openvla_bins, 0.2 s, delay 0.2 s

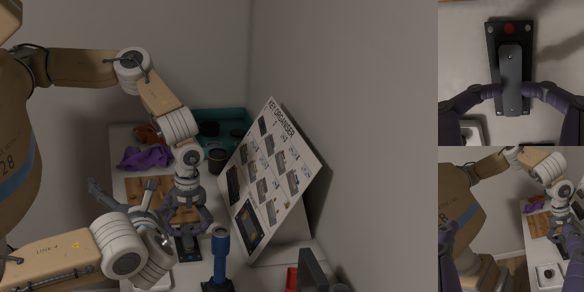R -163 86 1137, -24 -37 90, 91 23 34, 126, tips 0 -74 146, 0 74 147. L -80 222 1509, -3 89 45, 98 -6 18, 18, tips 0 18 130, 0 -16 130. Base. Camera 1716, 3 -90 -44

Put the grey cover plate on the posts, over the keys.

128 128 128 128 128 128 255 128 128 128 128 128 128 128 129 129 128 128 128 7 128 128 128 128 128 128 128 128 128
